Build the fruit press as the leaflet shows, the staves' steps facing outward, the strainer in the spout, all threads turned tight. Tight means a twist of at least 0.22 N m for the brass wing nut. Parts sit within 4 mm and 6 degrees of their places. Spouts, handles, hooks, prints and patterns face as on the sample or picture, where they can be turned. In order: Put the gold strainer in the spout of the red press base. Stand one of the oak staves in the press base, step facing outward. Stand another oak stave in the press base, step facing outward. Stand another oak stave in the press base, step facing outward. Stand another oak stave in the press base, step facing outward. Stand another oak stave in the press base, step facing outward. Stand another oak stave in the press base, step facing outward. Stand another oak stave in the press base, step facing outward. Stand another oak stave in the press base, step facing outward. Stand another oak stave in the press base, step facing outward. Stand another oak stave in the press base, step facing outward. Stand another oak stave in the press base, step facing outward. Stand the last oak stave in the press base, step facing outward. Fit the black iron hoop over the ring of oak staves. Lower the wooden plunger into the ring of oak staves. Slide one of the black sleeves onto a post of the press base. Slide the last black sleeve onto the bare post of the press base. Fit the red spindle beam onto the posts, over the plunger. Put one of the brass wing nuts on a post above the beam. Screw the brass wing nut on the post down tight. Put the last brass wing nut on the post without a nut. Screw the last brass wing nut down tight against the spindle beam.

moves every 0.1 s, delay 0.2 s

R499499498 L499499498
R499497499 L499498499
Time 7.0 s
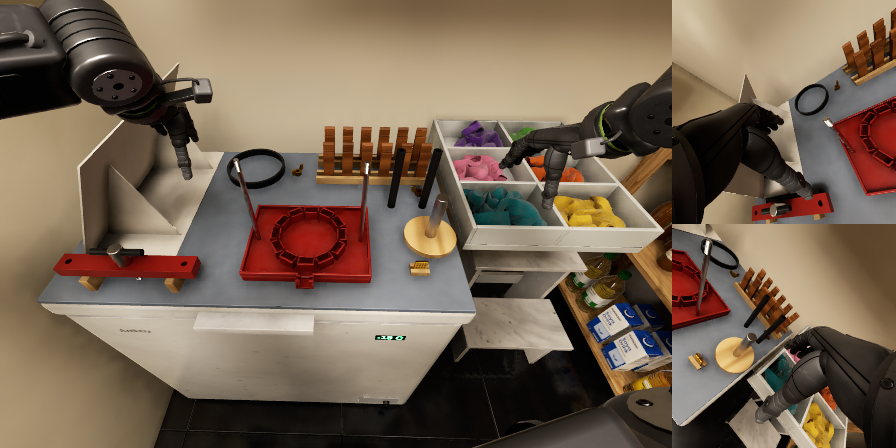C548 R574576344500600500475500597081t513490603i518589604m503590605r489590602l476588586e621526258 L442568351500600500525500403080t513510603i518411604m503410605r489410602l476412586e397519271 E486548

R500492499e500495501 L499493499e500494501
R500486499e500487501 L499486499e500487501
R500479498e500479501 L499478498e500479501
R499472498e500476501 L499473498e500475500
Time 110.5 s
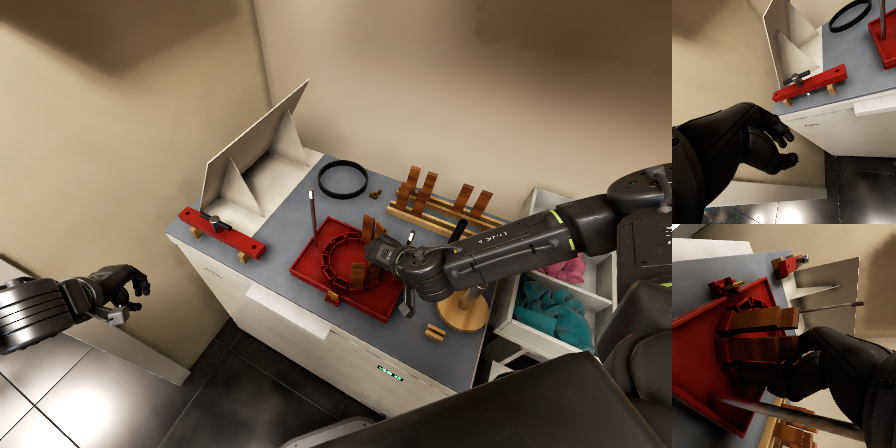C553 R526648342525584549413497548026t513520605i520559606m506558605r491535550l482533545e598567309 L409631309500600500511500401014t512474604i520447605m506447606r491467556l482467550e372553231 E483552

Rr500500502
hold
R500497499
R500491499
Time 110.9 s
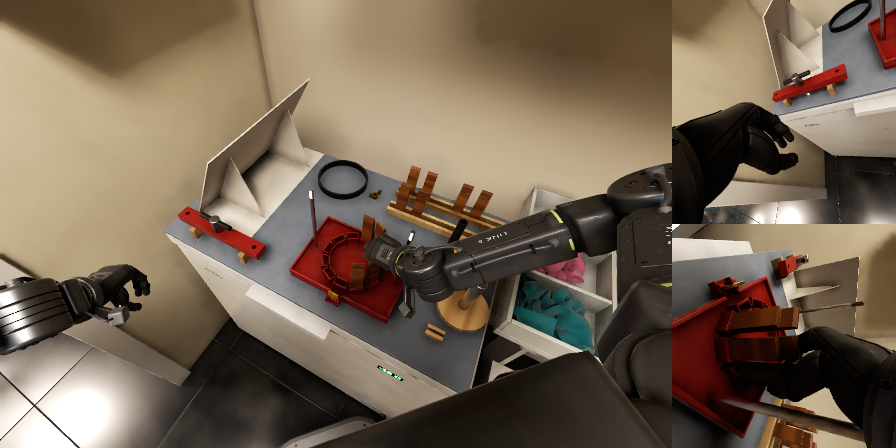C553 R526648342525584549413497548027t513520605i520559605m506559605r492534555l482532549e598567309 L409631309500600500511500401014t512474604i520447605m506447606r491467556l482467550e372553231 E483552

R500484500500501501500
R499472502500502501500e504485500
R497461506500505500500
R493451512500508500500
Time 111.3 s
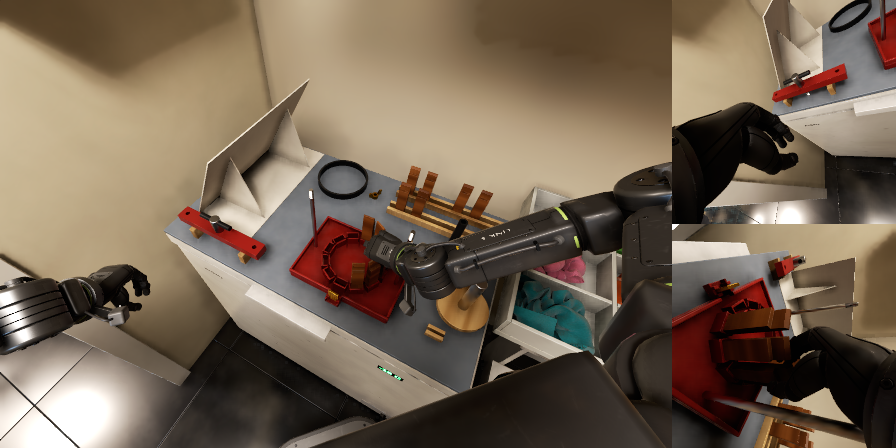C553 R526645342525584549413497549027t513520605i520559605m506559605r492534555l482532549e599566308 L409631309500600500511500401014t512474604i520447605m506447606r491467556l482467550e372553231 E483552

R490445518499512501500
R487441523499515501500e487475514
R486440525498517501500e482473517
R487441526498518501500e480472518
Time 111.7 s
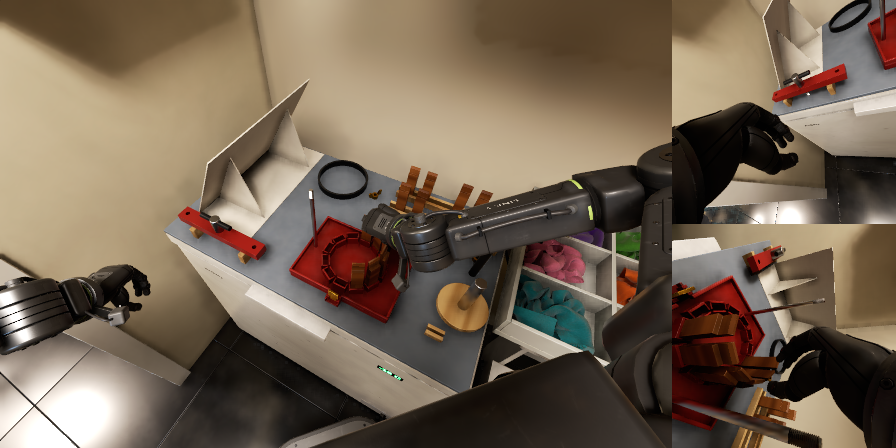C552 R524627347529584545419497558027t513520605i520559605m506559605r492534555l482532550e599559310 L409631309500600500511500401014t512474604i520447605m506447606r491467556l482467550e372553231 E483552

R492444526498518501500e483474513
R505455525499516501500e493479505
R520467525499515501500
R538482526498514502500
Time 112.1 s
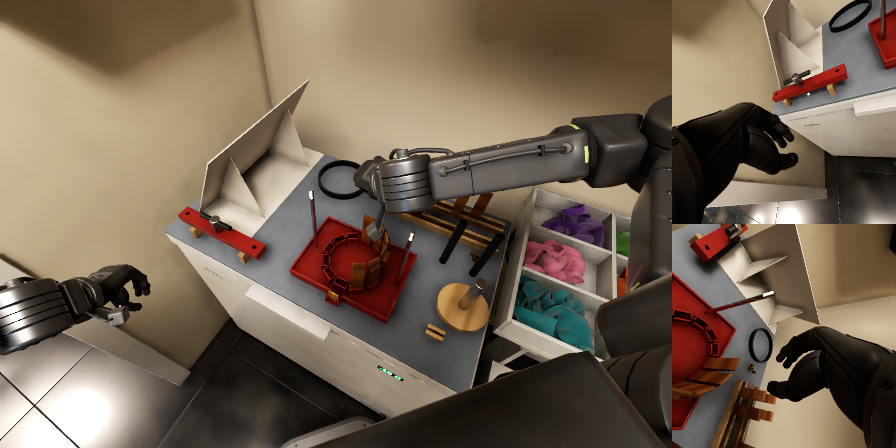C553 R520607357537586536433497574027t513520605i520559605m506559605r492534555l482532550e593549315 L409631309500600500511500401014t512474604i520447605m506447606r491467556l482467550e372553231 E483552

R551493526498514503500
R560500526498513503500
R564503525498513503500e527503475
R564504525498512503500e525501475
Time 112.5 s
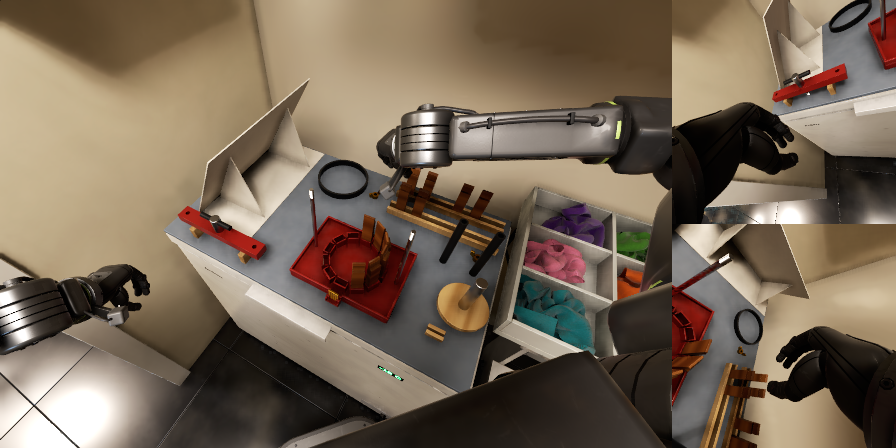C553 R534601366540588527447498585027t513520605i520559605m506559605r492534555l482532550e598546311 L409631309500600500511500401014t512474604i520447605m506447606r491467556l482467550e372553230 E483552

R564503525498512503500
R563503525498512503500
R563503525498513503500
R563503525498513503500
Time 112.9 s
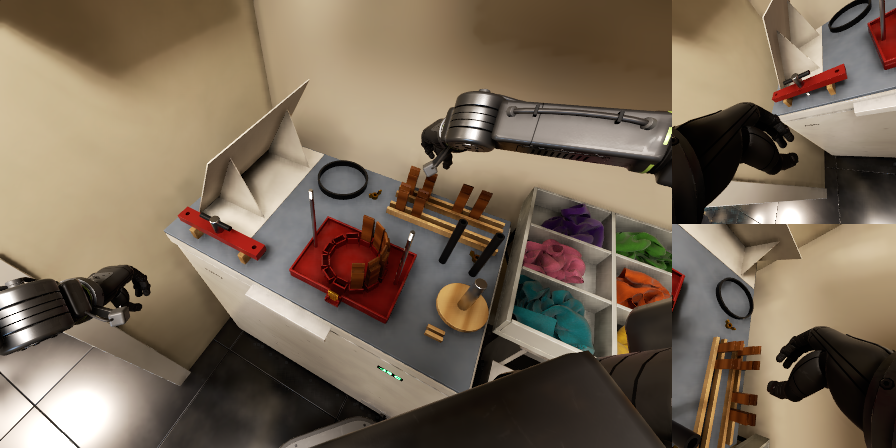C553 R556603375539590518461499592027t513520605i520559605m506559605r492534555l482532550e607547302 L409631309500600500511500401014t512474604i520447605m506447606r491467556l482467550e372553231 E483552

R563503525498513503500
R563503524498512503500
R562504524498512502500
R560506523499513502500e495499507 Le500500502
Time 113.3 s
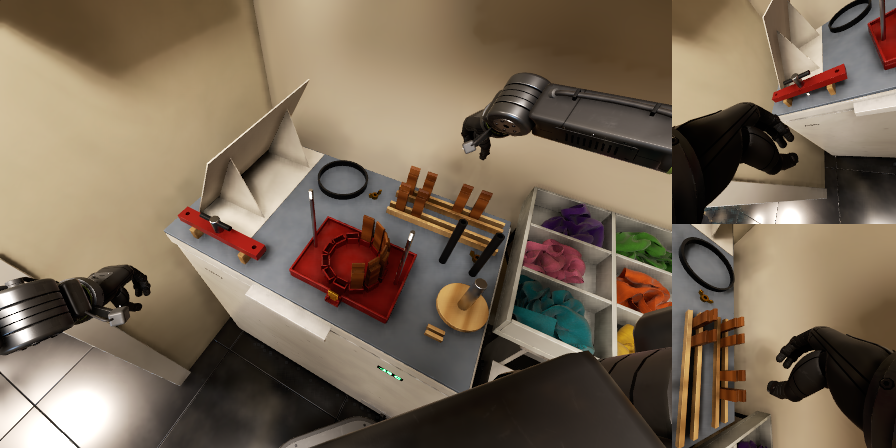C553 R579604384537592508476501597027t513520605i520559605m506559605r492534555l482532550e611549297 L409631309500600500511500401014t512474604i520447605m506447606r491467556l482467550e372553231 E483552

R554510521499514503500
R542520516500517503500
R528532510501520504500
R510546502502524504500
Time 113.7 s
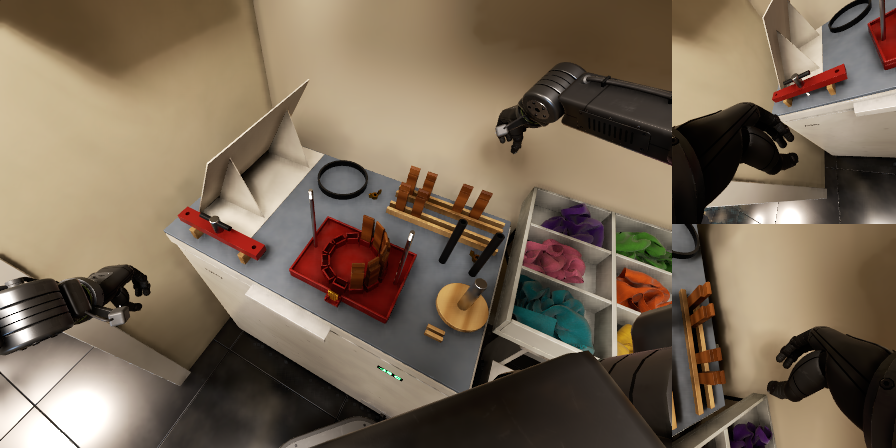C553 R599607392534594500492503600027t513520605i520559605m506559605r492534555l482532550e610549298 L409631309500600500511500401014t512474604i520447605m506447606r491467556l482467550e372553231 E483552

R498556496502527504500
R490562492503528504500
R489563491503526504500e475524522
R490559492503522503500e473523521
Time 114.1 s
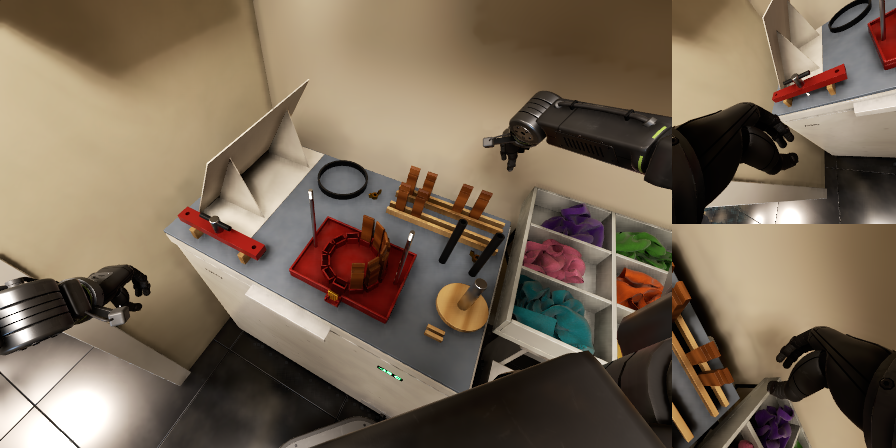C553 R603624393528596492522502598027t513520605i520559605m506559605r492534555l482532550e605553304 L409631309500600500511500401014t512474604i520447605m506447606r491467556l482467550e372553231 E483552

R493554494502516502500
R495544496501510502500
R498534497
R499522498
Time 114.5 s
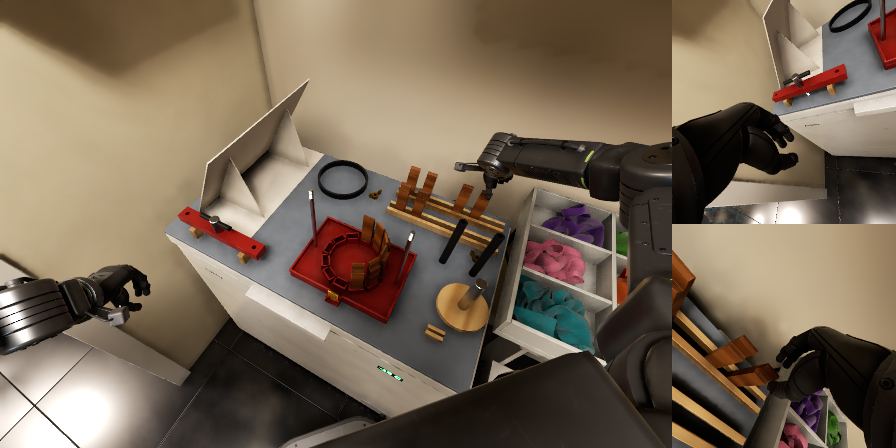C553 R600645391522597488546500589027t513520605i520559605m506559605r492534555l482532550e596561311 L409631309500600500511500401014t512474604i520447605m506447606r491467556l482467550e372553230 E483552

R500512498
R500505498
hold
hold
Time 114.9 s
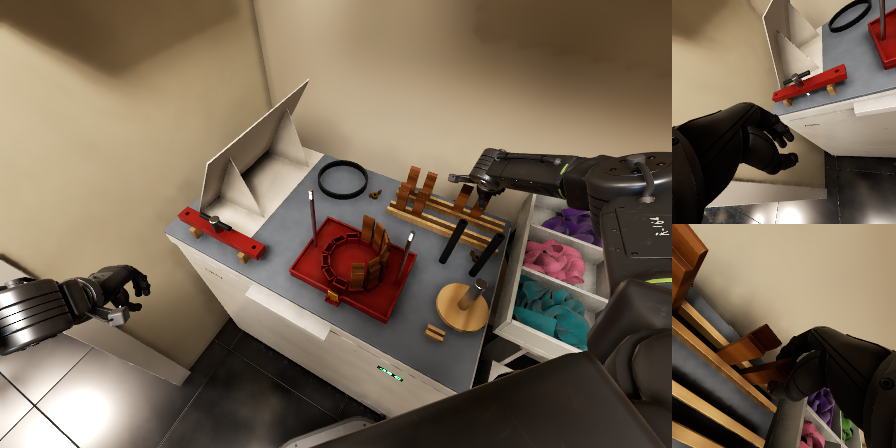C553 R600653391520597488548501588027t513520605i520559605m506559605r492534555l482532550e592567313 L409631309500600500511500401014t512474604i520447605m506447606r491467556l482467550e372553230 E483552

hold
Rt500503500i500498500m500498500
Rt500506500i500496500m500496500
Rm500496500
Rt500505500i500496500m500496500
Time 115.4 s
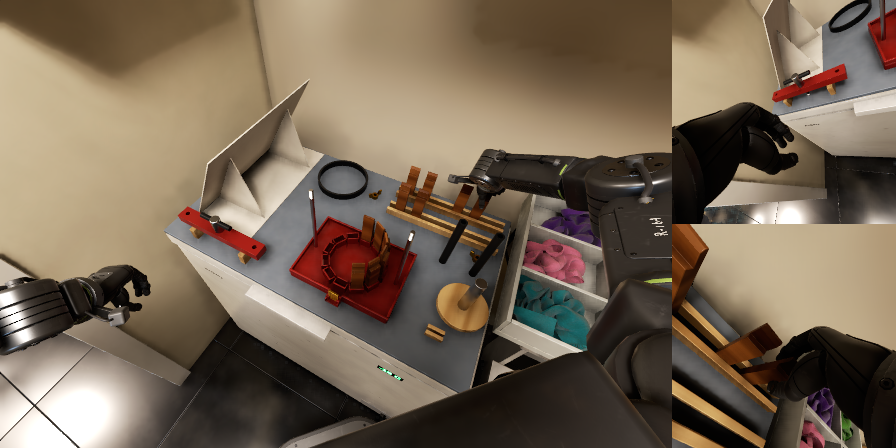C553 R600653391521597488548501588026t513520605i520559605m506558605r492534555l482532550e592568313 L409631309500600500511500401014t512474604i520447605m506447606r491467556l482467550e372553231 E483552

Rt500505500i500496500m500496500
Rt500505500i500496500m500496500
Rt499500499i500496500m500495500
Ri500496500m500495500
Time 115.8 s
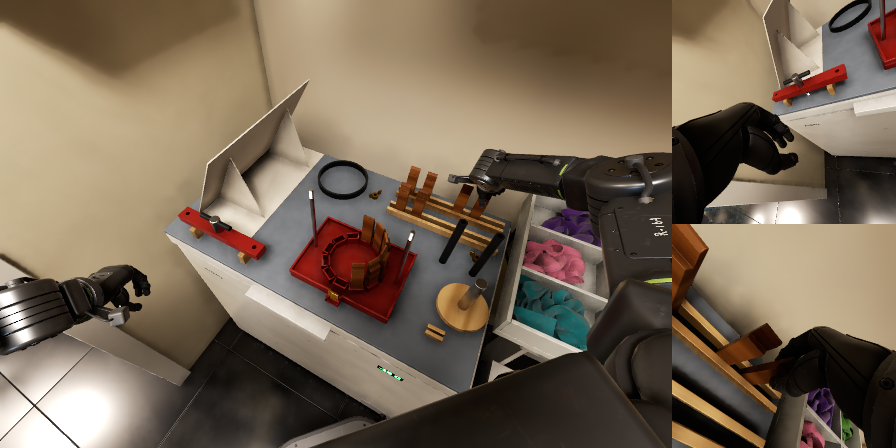C553 R600653391521597488548500588014t513527605i520554605m506553605r492534555l482532550e592568313 L409631309500600500511500401014t512474604i520447605m506447606r491467556l482467550e372553231 E483552

Rt500503499i500501500m500499500
Rt501509498i499500499m500499498
Rt501515497i499497499m499497498r500500498l501501498
Rt501516495i499494498m499494497
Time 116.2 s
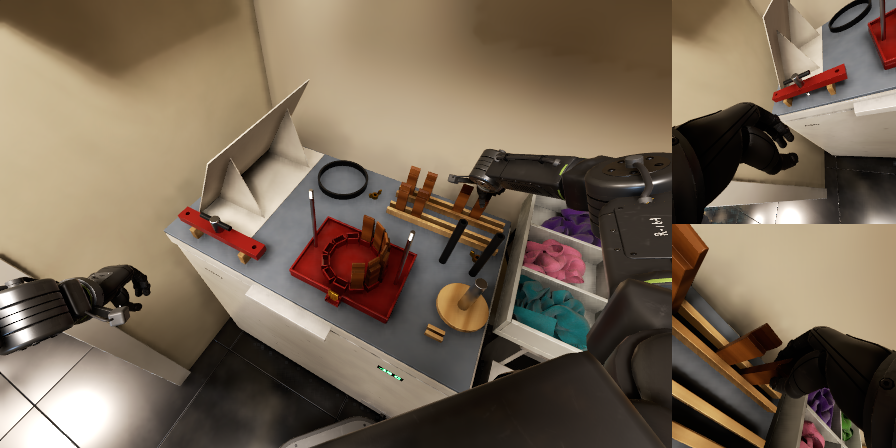C553 R600653391521597488548500588012t513526604i520550605m506550606r492534555l482532550e592568313 L409631309500600500511500401014t512474604i520447605m506447606r491467556l482467550e372553231 E483552

Rr500500498
R500500499t501513496i499493498m500493497r500500498l500500498
Rr500500498
Rr500500498l500500498
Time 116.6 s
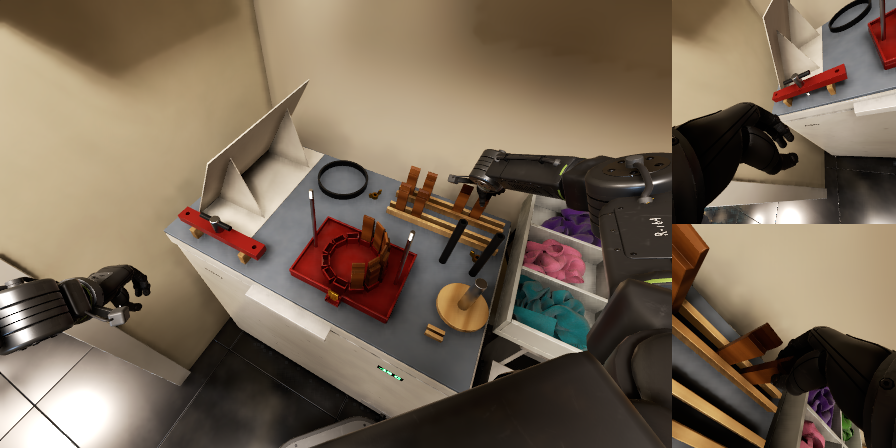C553 R600653391520597488548501588009t513529604i520551605m505551605r492534553l482533547e592568313 L409631309500600500511500401014t512474604i520447605m506447606r491467556l482467550e372553231 E483552

hold
Rr500500498l500501498
hold
R500497499
R499493499r500501498l500501499
R498484496501500498500t501511496i499495498m499494497
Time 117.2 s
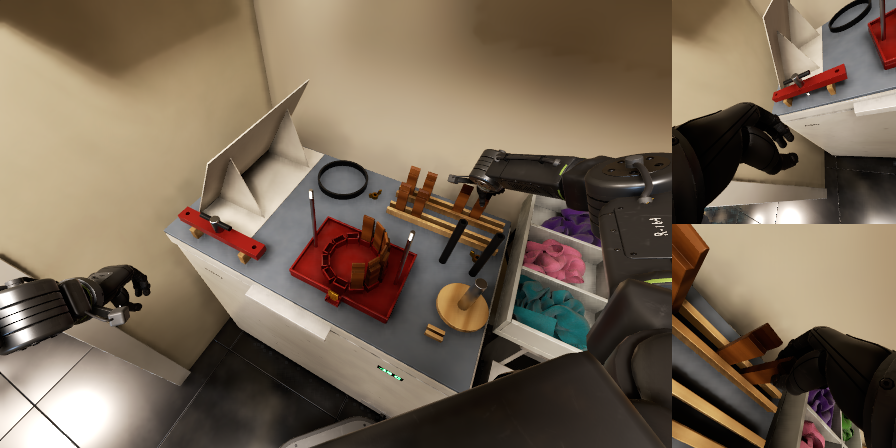C553 R600653391520597488548501588009t513529605i520551605m506551605r492534550l482534544e592568313 L409631309500600500511500401014t512474604i520447605m506447606r491467556l482467550e372553231 E483552

R496474492502500496500t501509497i500496498m499495498l500501499
R491463484503500493500r500501499
R486456476504500490500
R477454471505500489500t501511497i499495499
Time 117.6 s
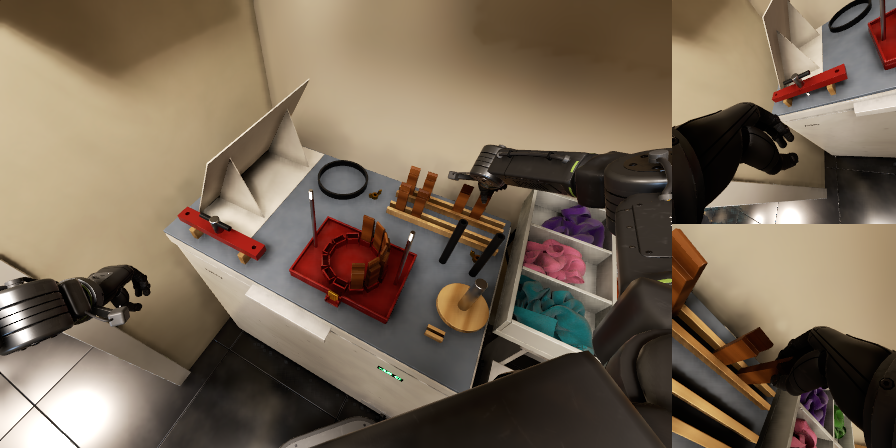C553 R599647389523597489548498588010t513529605i520551605m505551605r492535548l482535543e594565311 L409631309500600500511500401014t512474604i520447605m506447606r491467556l482467550e372553230 E483552

R469457469504500490500t501513496i499494499m500494498r500501499e514481490
R458464472502500495500m500493497e505486497
R449471475499500501500i499493498e497490504
R442477479497500506500e489486512
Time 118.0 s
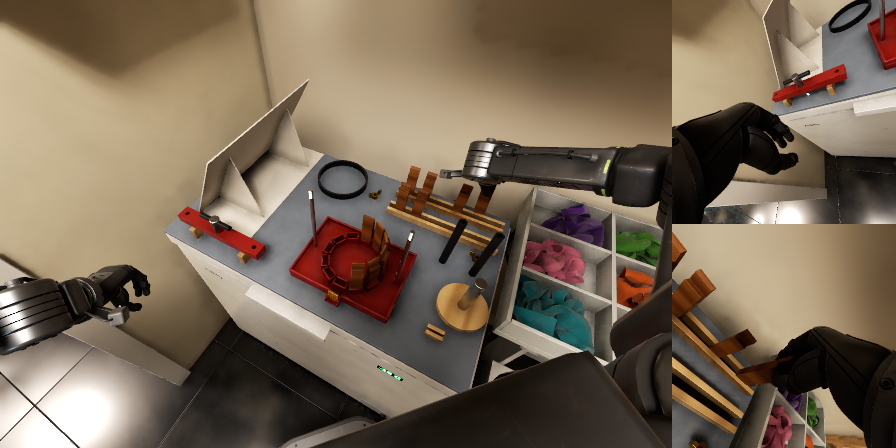C552 R591632380535594495547487587010t513529605i520551605m505551605r492536547l482535543e602557307 L409631309500600500511500401014t512474604i520447605m506447606r491467556l482467550e371553231 E483552

R438481481495500508500e481478520
R437482482494500509500e473470523 Le500500501
R437482482494501509500e470467523
R437482481495501509500e467470522
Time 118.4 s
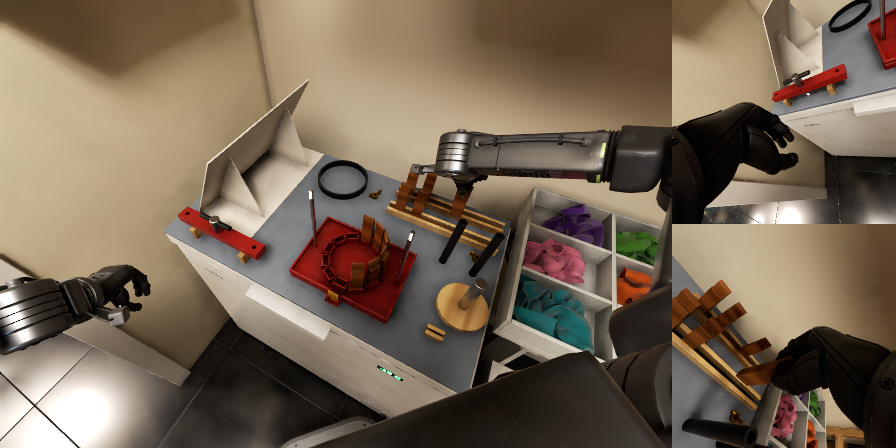C553 R570624373529595493547493588009t513529605i520551605m505551605r492536547l482535543e600552309 L409631309500600500511500401014t512474604i520447605m506447606r491467556l482467550e372553231 E483552

R437482481495501509500e466474520
R437482481495500510500e464475518
R436482482494500510500e460474517
R436482482494500510500e458470514
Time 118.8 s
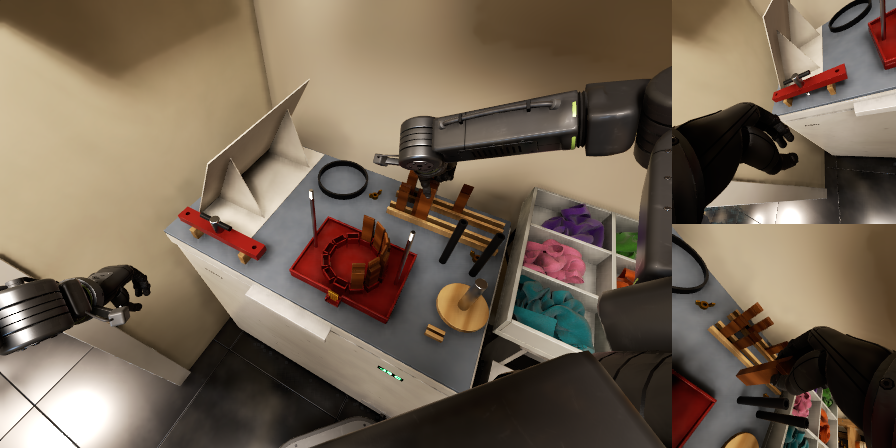C553 R548618366518597487548503588009t513529605i520551605m505551605r492536547l482535543e590542316 L409631309500600500511500401014t512474604i520447605m506447606r491467556l482467550e372553231 E483552

R437482482495500510500e454470512
R439486481496500509500e455473509
R443492479497500507500e457485509
R452505475499500503500e456491508
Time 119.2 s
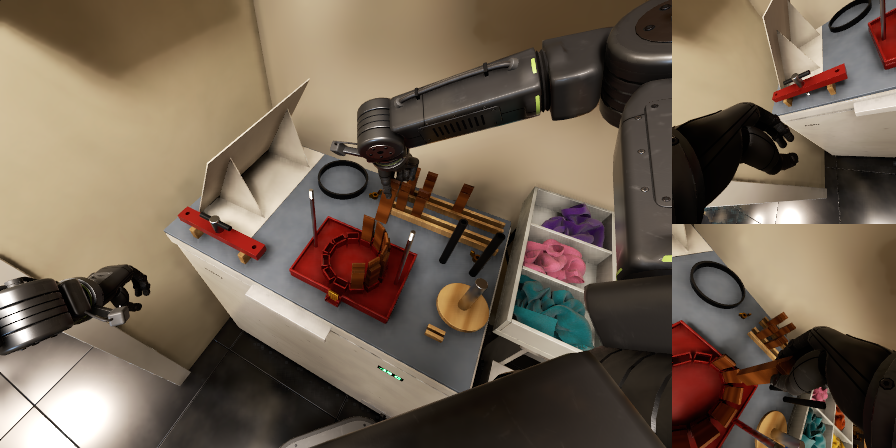C553 R525612360507598481547513587009t513529605i520551605m505551605r492536547l482535543e576531321 L409631309500600500511500401014t512474604i520447605m506447606r491467556l482467550e372553231 E483552

R463519470501500499500e452497508
R474535465504500494500e447505508
R481545462505500491500e438511506
R486550462506500489500t500508497i499495498m500496498e437520504
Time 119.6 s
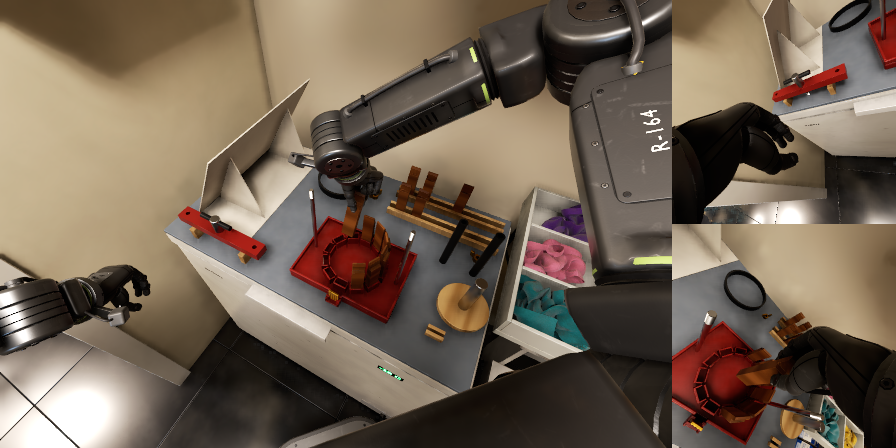C553 R508615351505598481546515587009t513529605i520551605m505551605r492536547l482535543e560527324 L409631309500600500511500401014t512474604i520447605m506447606r491467556l482467550e372553231 E483552

R489548465506500490500t500509497m500495498e443529502
R493542473505500492500t500511496i499494498e457533501
R496534481504500495500t500510497i499496498e468528499
R499523490502500497500i499496499m499496499e481521499
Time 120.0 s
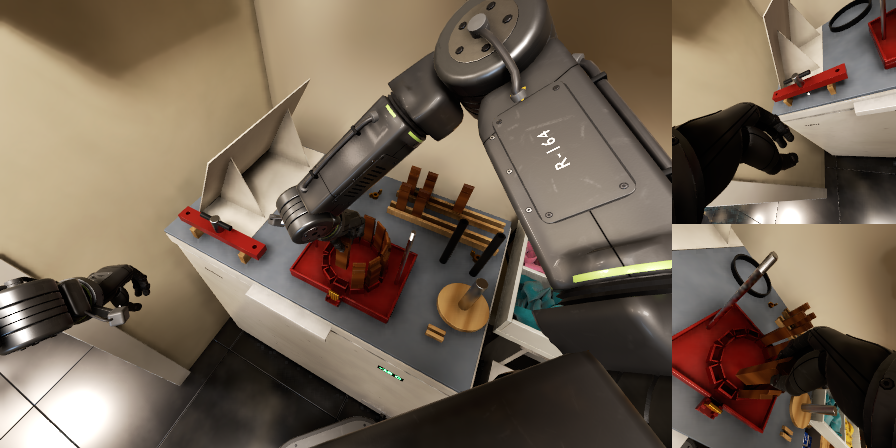C553 R504632338518598488548502588010t513528605i520551605m506551605r492536547l482535543e539533326 L409631309500600500511500401014t512474604i520447605m506447606r491467556l482467550e372553231 E483552

R500514495t501510497m499495498
R501506498t501509498
hold
hold
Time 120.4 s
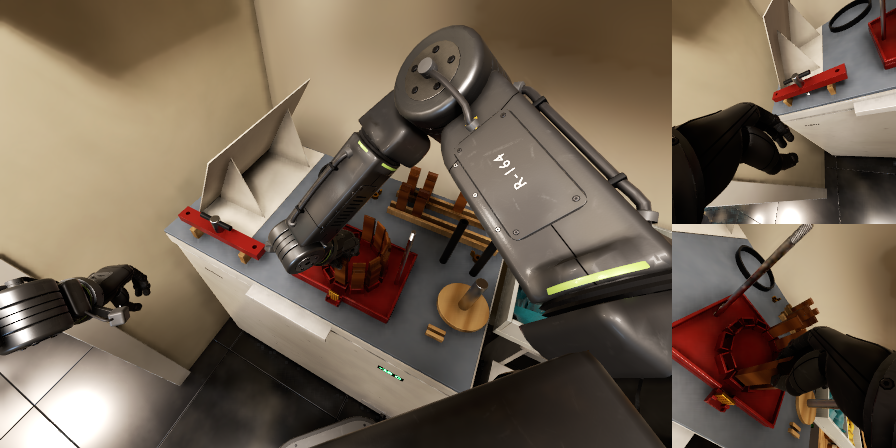C553 R503641335522597490548498588010t512529604i519551605m505551605r492536547l482535543e531541326 L409631309500600500511500401014t512474604i520447605m506447606r491467556l482467550e372553231 E483552

hold
hold
hold
R502499500
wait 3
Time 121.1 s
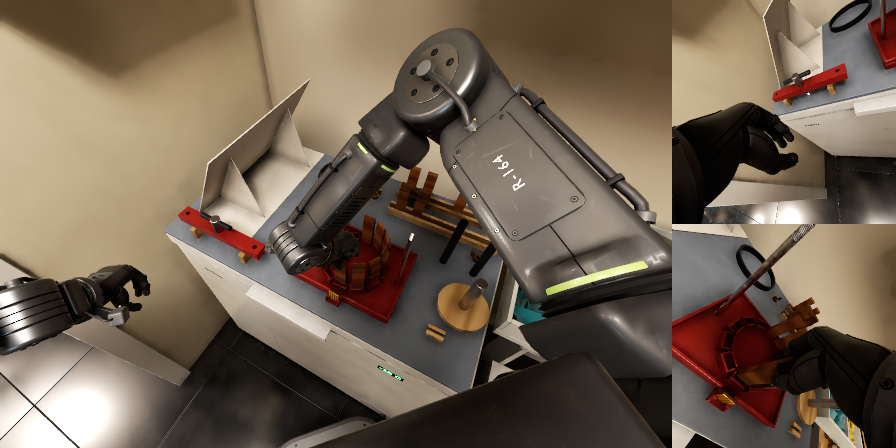C553 R503641335521597490548498588010t513528605i519551605m505551605r492536547l482535543e531541326 L409631309500600500511500401014t512474604i520447605m506447606r491467556l482467550e372553231 E483552

R502500499
R502500499499499502500
R503501499498499503500
R502501500
R502502500
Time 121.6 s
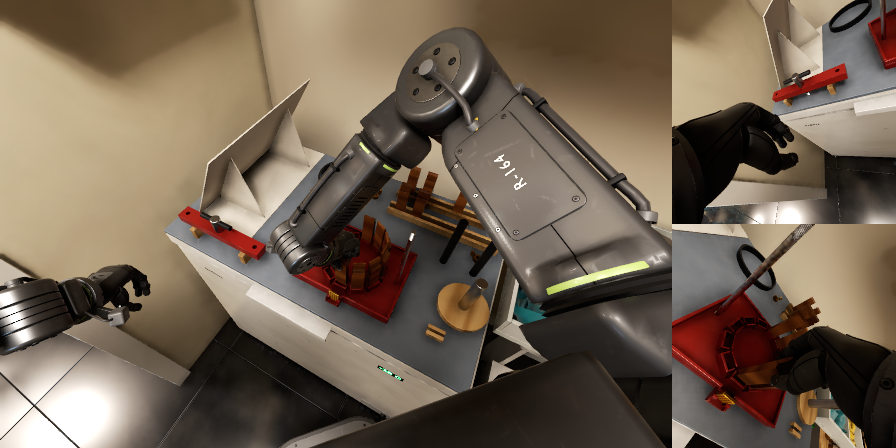C553 R503641335520597490547500588010t513528605i519551605m505551605r492536547l482535543e531541326 L409631309500600500511500401014t512474604i520447605m506447606r491467556l482467550e372553231 E483552

R501503499
R501504499
R501505499
R501506499
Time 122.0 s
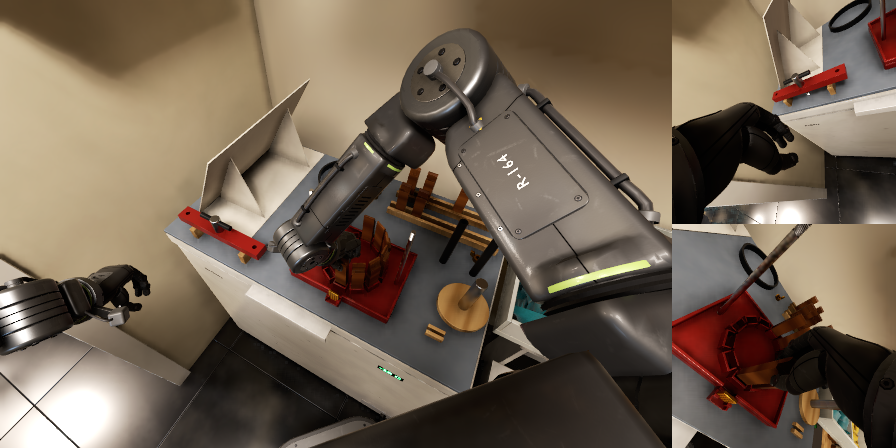C553 R503642335519597489547501588010t513528605i519551605m505551605r492536547l482535543e532541326 L409631309500600500511500401014t512474604i520447605m506447606r491467556l482467550e372553231 E483552

R502506499
R502506499
R501506499
R501506500
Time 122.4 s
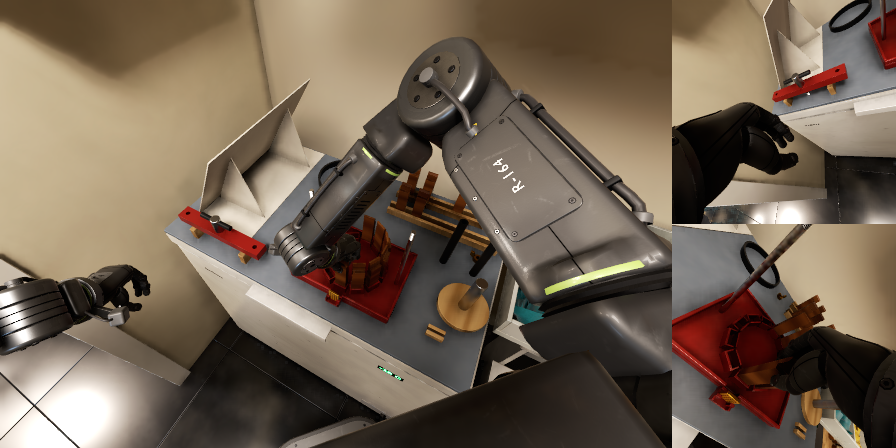C553 R503644335519597489547501588010t513528605i519551605m505551605r492536547l482535543e532543326 L409631309500600500511500401014t512474604i520447605m506447606r491467556l482467550e372553231 E483552

R501506500
R501506500
R501506499
R501506499
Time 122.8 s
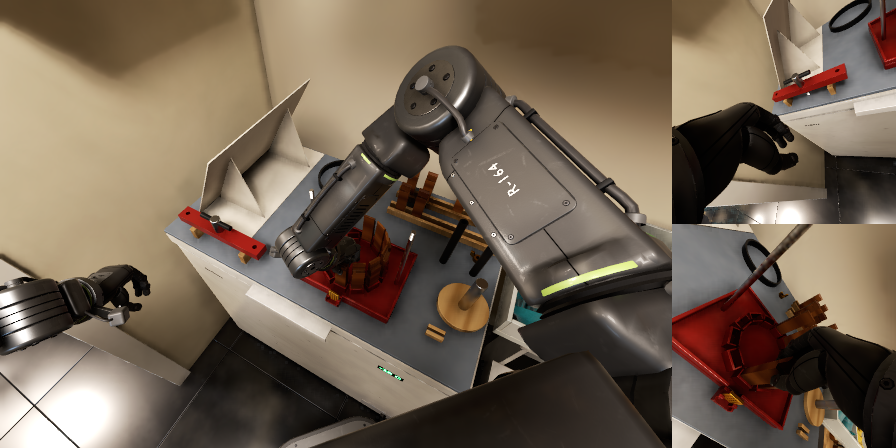C553 R503647335519597489547501588010t513528605i519551605m505551605r492536547l482535543e531545326 L409631309500600500511500401014t512474604i520447605m506447606r491467556l482467550e372553231 E483552

hold
hold
Rt500510496i499494498
Rt500512496
Rt501513496i499493498m500494498
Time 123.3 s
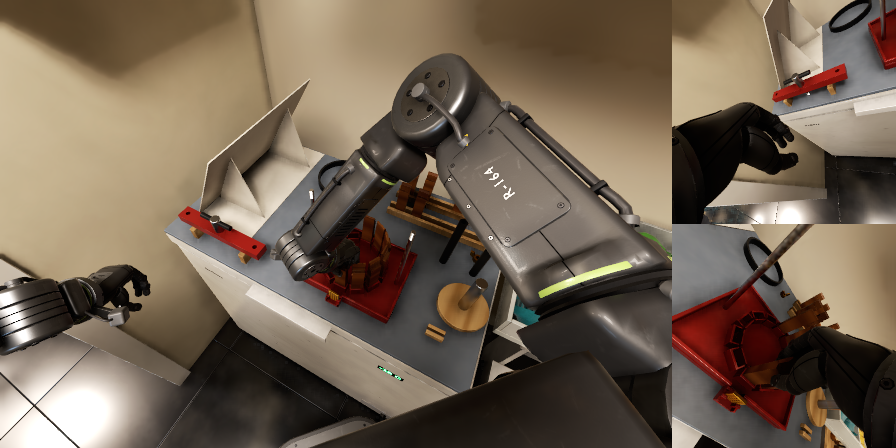C552 R503648335519598489547501588010t512528605i519551605m505551605r492536547l482535543e531547327 L409631309500600500511500401014t512474604i520447605m506447606r491467556l482467550e372553231 E483552

Rt501510497i500495498m500496498 L501498499
Rt500503499i500498499m500498499 L499494498
Rt500499500i500501500m500501500 L495488495
R502500499499500500500t500499500i500502500m500501500 L489478492
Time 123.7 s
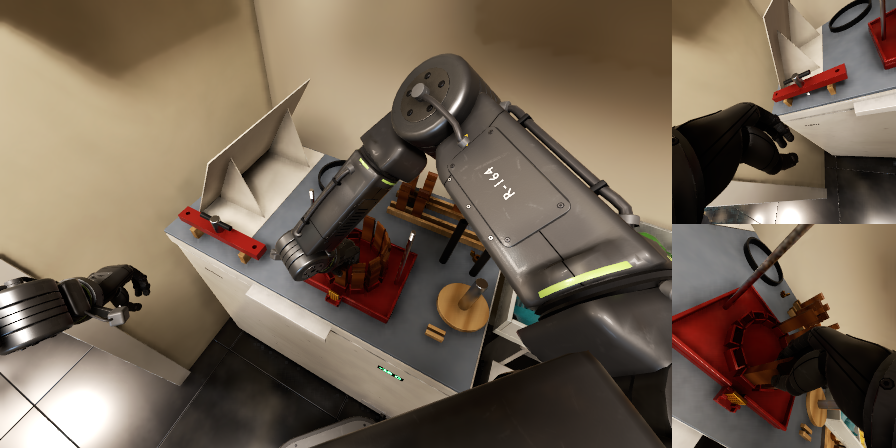C553 R503648335519598489547501588010t512528605i519551605m505551605r492536547l482535543e531547326 L409631309500600500511500401014t512474604i520447605m506447606r491467556l482467550e372553231 E483552

R502498499499500501500t500498500i500502500m500502500 L484468488
R502493499497500502500t500498500i500503500m500503500 L478459485
R502485500496501503500t500494500i500506500m500506500r500499501l500499501 L476453483
R505476501494499504500t501494500l500500502 L476454483
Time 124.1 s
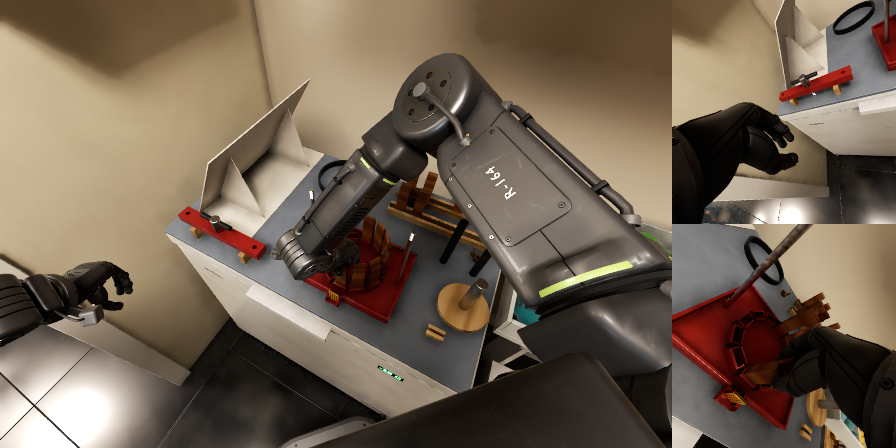C553 R503648335519597488547502588014t512526605i519553605m505553605r492536547l482535543e531547326 L404623306500600500511500401014t512474604i520447605m506447606r491467556l482467550e372551223 E483552

R510468503494495505500m500504500r500498505l500499503 L479459485
R517463506496488505500r500499503l501497504e543471501 L485469488
R523461509499482506500r500499506l501498504e552470498 L490478492
R528461510502476506500l501499503e556468493 L496488495
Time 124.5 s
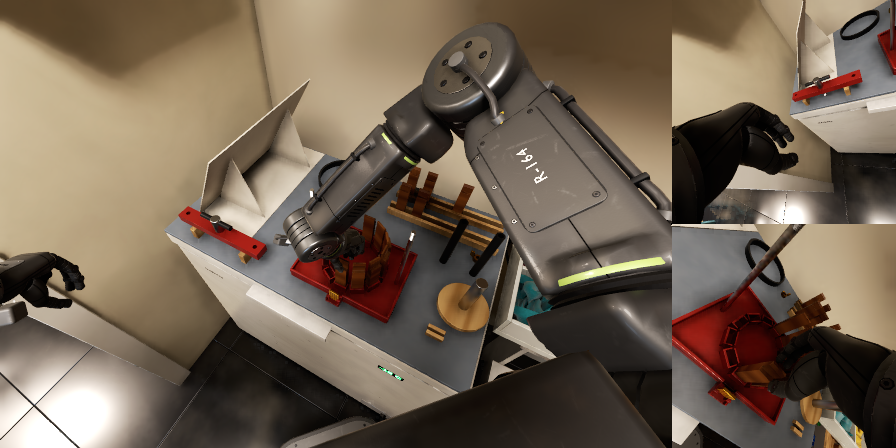C552 R505639336514597482544510589026t512520605i519558605m505559605r492534550l481534545e538541328 L396607301500600501511501401014t512474604i520447605m506447606r491467556l482467550e373551208 E483552

R532462510504473506500l500500502e565472488 L499494498
R533462510504471506500r500500502e577481481
R534462510504470507500l500500501e588495473 L501499499500499500500
R535462511504470507500e595505462
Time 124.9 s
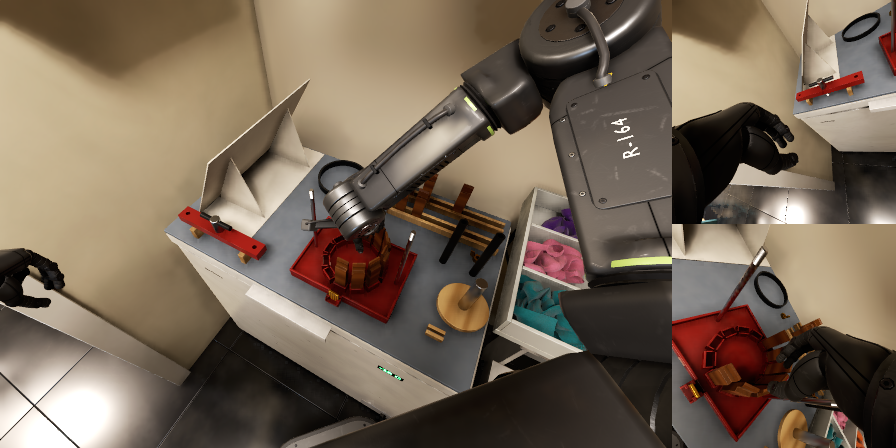C553 R514626340512599488515510598026t513520605i519559605m505559605r492534555l482532549e558530326 L393603299500600500511500401014t512474604i520447605m506447606r491467556l482467550e374551204 E483552

R535462511504471508500e591515453
R533465510504473507500e581523448
R529468509503475507500e566528449
R522476507502480505500e545524460
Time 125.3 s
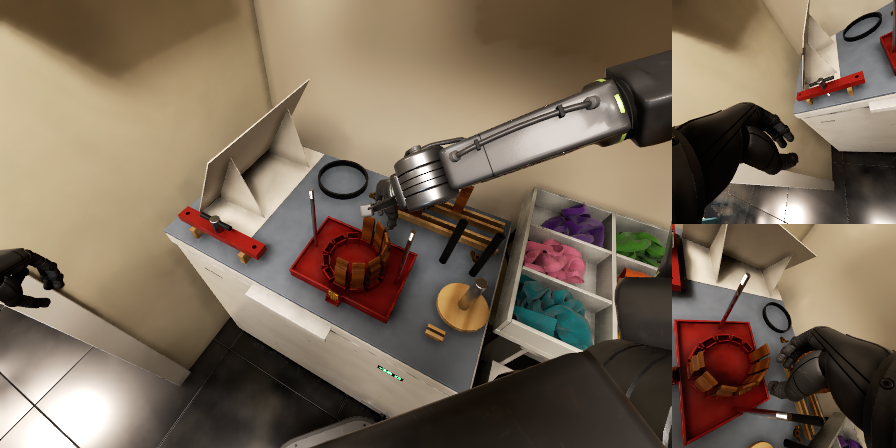C553 R526612344506600496478506597026t513520605i519559605m505559605r492534556l482532550e590529313 L393603299501600500512500401014t512474604i520447605m506447606r491467556l482467550e373552204 E483552

R516483506502486504500e527517472
R508491503e514509485
hold
hold
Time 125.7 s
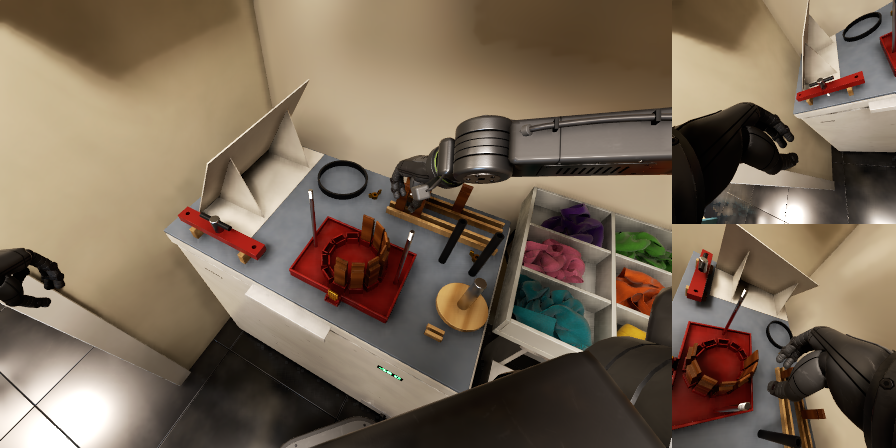C552 R533604347500600499456501590026t513520605i519559605m505559605r492534556l482532550e609538298 L393603300500600500512500401014t512474604i520447605m506447606r491467556l482467550e373551205 E483552

hold
hold
hold
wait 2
R500500499 L501500499
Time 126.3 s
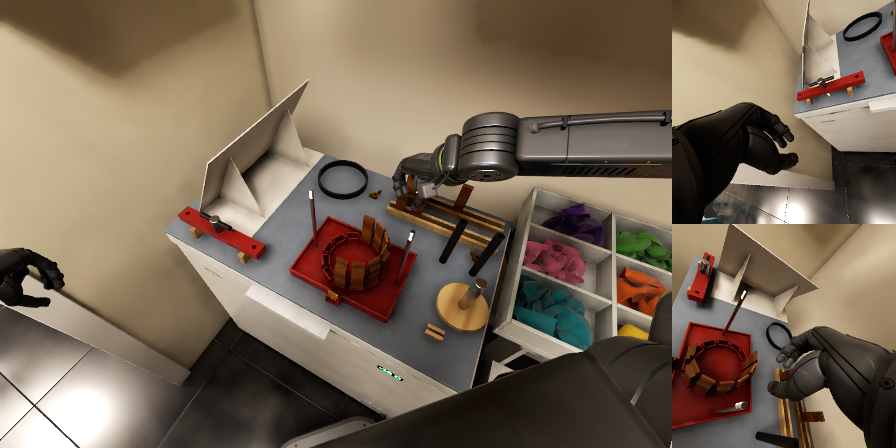C552 R533603347500600499455500589026t513520605i519559605m505559605r492534556l482532550e611539297 L393603300500600500512500401014t512474604i520447605m506447606r491467556l482467550e373551204 E483552

hold
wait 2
B500500498
B500500493
B500501486
